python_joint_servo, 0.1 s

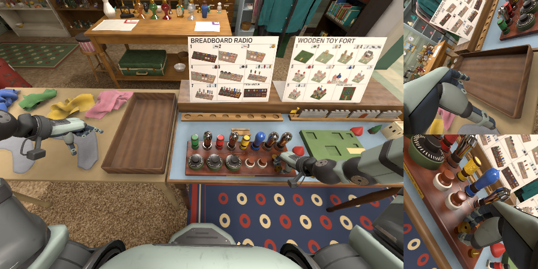R joints 140 34 -25 131 -26 21 -62, 394 -310 814, 0 0 -100, 97 26 0, 17, tips 12 24 104, 20 54 106, 5 51 105, -8 35 47. L joints 150 10 -58 117 -62 -18 -54, 402 387 975, 0 0 -100, -86 50 0, 61, tips 12 11 103, 13 -89 104, 5 -36 62, -9 -34 55. Torso joints 671. Base. Camera 125 7 1397, 59 1 -80, 2 -100 0
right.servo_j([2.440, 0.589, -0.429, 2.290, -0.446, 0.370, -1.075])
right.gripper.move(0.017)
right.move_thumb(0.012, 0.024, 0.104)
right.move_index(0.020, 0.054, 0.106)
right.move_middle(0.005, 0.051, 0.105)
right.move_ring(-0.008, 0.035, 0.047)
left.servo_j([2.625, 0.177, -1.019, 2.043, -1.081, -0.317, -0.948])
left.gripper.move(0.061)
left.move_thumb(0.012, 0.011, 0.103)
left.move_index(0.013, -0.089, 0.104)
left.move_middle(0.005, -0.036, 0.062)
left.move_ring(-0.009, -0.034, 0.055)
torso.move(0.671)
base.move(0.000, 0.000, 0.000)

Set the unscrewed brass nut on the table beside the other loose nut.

right.servo_j([2.419, 0.618, -0.466, 2.141, -0.557, -0.001, -1.435])
right.gripper.move(0.002)
right.move_thumb(0.015, 0.042, 0.098)
right.move_index(0.018, 0.043, 0.102)
right.move_middle(0.005, 0.046, 0.102)
right.move_ring(-0.009, 0.036, 0.046)
left.servo_j([2.624, 0.177, -1.018, 2.042, -1.081, -0.316, -0.947])
left.move_index(0.013, -0.090, 0.104)
